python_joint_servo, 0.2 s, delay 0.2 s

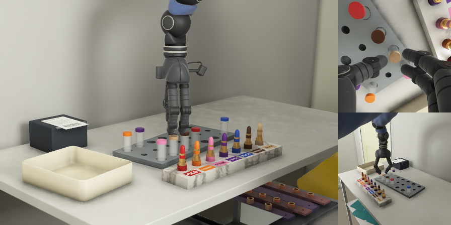R joints 117 15 -122 102 -58 23 43, 741 22 95, -4 6 -100, -68 73 7, 23, tips 0 -24 176, 15 22 178, -15 22 178. Torso joints 570. Camera 67 1276 472, 47 -85 -24, -87 -49 2
arm.servo_j([2.042, 0.269, -2.128, 1.776, -1.013, 0.405, 0.743])
arm.gripper.move(0.023)
arm.move_thumb(0.000, -0.024, 0.176)
arm.move_index(0.015, 0.022, 0.178)
arm.move_middle(-0.015, 0.022, 0.178)
torso.move(0.570)

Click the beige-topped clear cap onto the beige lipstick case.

arm.servo_j([2.012, 0.266, -2.135, 1.771, -1.004, 0.377, 0.741])
arm.move_thumb(0.000, -0.024, 0.177)
